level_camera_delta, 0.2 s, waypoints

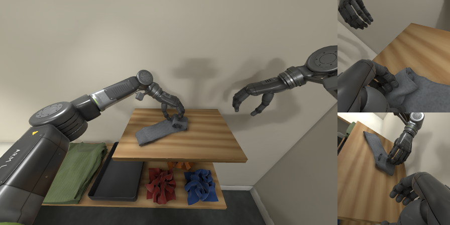R 300 250 363, -12 99 5, -93 -13 34, 44, tips 15 17 125, 21 77 125, 4 76 126, -12 77 122, -28 79 109. L 24 341 431, 18 98 -3, -96 19 20, 34, tips 15 -22 124, 21 -71 125, 4 -71 125, -13 -71 122, -27 -73 109. Base. Head 0 35. Camera 707, 0 58 81, 100 0 0

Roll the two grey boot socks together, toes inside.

R500500499499500499501t500500500i499499500m500500500r500500500l501501500 L499496500503501515499t500500500i500500500r501500500l500500500 B500500500
